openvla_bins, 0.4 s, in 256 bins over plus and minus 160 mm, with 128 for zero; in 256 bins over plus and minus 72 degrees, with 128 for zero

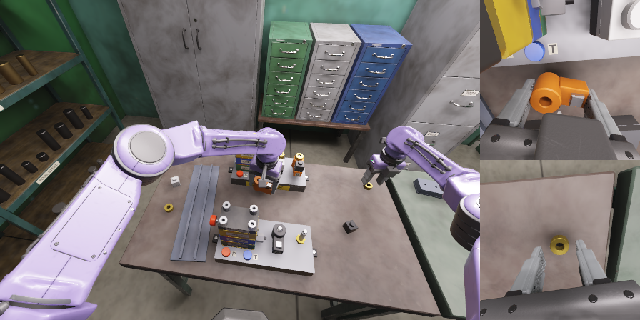R 510 79 773, 1 67 74, 100 2 -3, 46. L 83 91 722, 0 67 74, 92 29 -26, 73. Base. Camera 671, 0 -67 -74

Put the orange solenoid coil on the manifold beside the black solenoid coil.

128 128 128 128 128 128 124 144 135 85 128 147 148 172 128 128 128
